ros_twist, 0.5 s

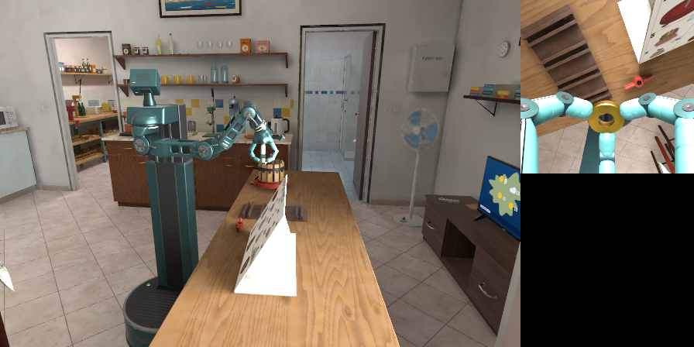R 136 584 284, 0 0 -100, 66 -75 0, 34, tips 0 -27 136, 21 12 136, -21 12 136. Base. Camera 1484 855 635, -94 -20 -28, -20 98 0

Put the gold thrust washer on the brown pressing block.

twist: {linear: {x: 0.000, y: 0.000, z: 0.000}, angular: {x: 0.00, y: 0.00, z: 0.00}}
gripper: {position: 0.019}
thumb: {thumb_x: 0.000, thumb_y: 0.000, thumb_z: 0.000}
index: {index_x: 0.000, index_y: 0.000, index_z: 0.000}
middle: {middle_x: 0.000, middle_y: 0.000, middle_z: 0.000}
cmd_vel: {linear: {x: -0.236, y: -0.030}, angular: {z: 0.524}}
